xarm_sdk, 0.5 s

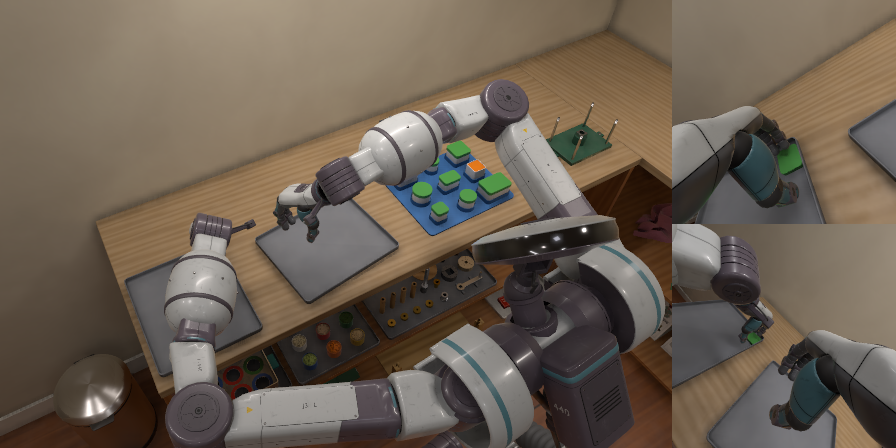R 653 241 191, 0 0 -100, 96 29 0, 53, tips 21 21 153, 34 95 155, 9 95 154. L 811 427 47, 0 0 -100, -100 -3 0, 58, tips 21 -19 153, 34 -98 155, 9 -97 154. Base. Camera -148 640 1248, 55 -35 -76, -55 -84 -1
right.set_servo_cartesian([653.3, 240.9, 191.4, -179.8, -0.3, 106.7])
right.set_gripper_position(382)
right.move_thumb(21.4, 21.0, 153.1)
right.move_index(33.7, 94.5, 154.8)
right.move_middle(9.2, 95.1, 154.4)
left.set_servo_cartesian([811.2, 427.1, 47.2, 179.7, -0.1, -88.1])
left.set_gripper_position(418)
left.move_thumb(21.1, -18.6, 153.1)
left.move_index(33.6, -97.6, 154.5)
left.move_middle(9.1, -97.4, 154.5)
base.move(0.0, 0.0, 0.0)

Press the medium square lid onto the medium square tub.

right.set_servo_cartesian([653.2, 240.8, 191.6, -179.8, -0.3, 106.7])
right.set_gripper_position(383)
right.move_thumb(21.3, 20.7, 153.1)
right.move_index(33.7, 94.4, 154.8)
right.move_middle(9.2, 95.4, 154.5)
left.set_servo_cartesian([818.4, 427.2, 46.2, 178.6, -0.2, -89.1])
left.set_gripper_position(423)
left.move_thumb(21.3, -18.2, 153.2)
left.move_index(33.4, -97.0, 154.4)
left.move_middle(9.3, -97.9, 154.5)
base.move(0.0, -0.1, 0.0)
